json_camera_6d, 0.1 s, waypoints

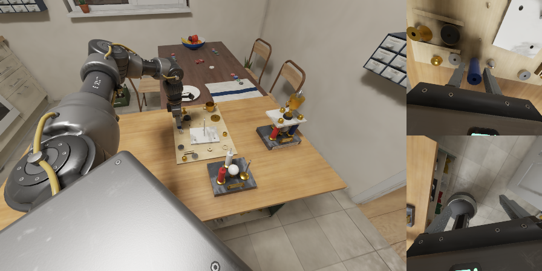R 578 212 313, 0 67 74, 76 48 -44, 110. L -136 -80 853, 0 67 74, 20 73 -66, 42. Base. Head 41 48. Camera 639, 0 -67 -74
{"right": {"position": [0.578, 0.212, 0.313], "rotation": [0.652, -0.561, 0.510, 0.758, 0.484, -0.438], "gripper": 0.110}, "left": {"position": [-0.136, -0.080, 0.853], "rotation": [0.981, -0.143, 0.133, 0.195, 0.726, -0.660], "gripper": 0.042}, "base": [0.000, 0.000, 0.000], "head": [0.711, 0.834]}

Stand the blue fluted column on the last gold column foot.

{"right": {"position": [0.578, 0.212, 0.313], "rotation": [0.652, -0.561, 0.509, 0.758, 0.483, -0.438], "gripper": 0.110}, "left": {"position": [-0.137, -0.080, 0.853], "rotation": [0.980, -0.148, 0.130, 0.197, 0.725, -0.661], "gripper": 0.034}, "base": [0.000, 0.000, 0.000], "head": [0.706, 0.833]}
